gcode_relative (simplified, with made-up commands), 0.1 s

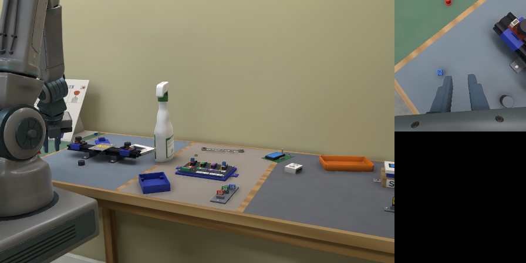R 344 272 62, 21 43 -88, 90 -43 1, 22. Base. Camera -357 -737 382, 81 53 -23, 55 -84 -1

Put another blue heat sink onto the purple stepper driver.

G91 G1 X-7.0 Y12.2 Z-5.7 A0.1 B0.4 C1.3 S21.8
